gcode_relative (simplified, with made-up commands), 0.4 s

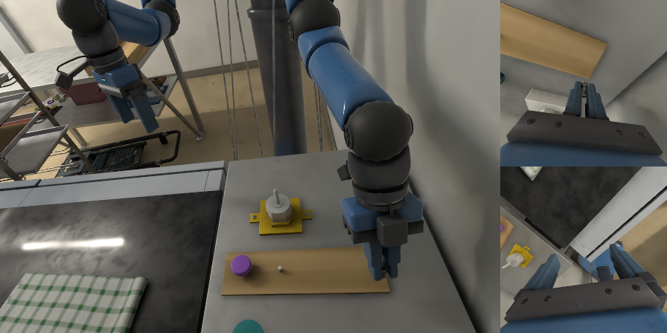R 520 61 201, 6 5 -100, -4 -100 -6, 94. L 513 602 60, 27 23 -94, -67 75 0, 13. Base. Camera 754 632 510, -50 -54 -68, -59 78 -19

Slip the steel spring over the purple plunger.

T2 G91 G1 X-10.2 Y-64.8 Z43.5 A-0.2 B0.2 C-5.0 S7.8
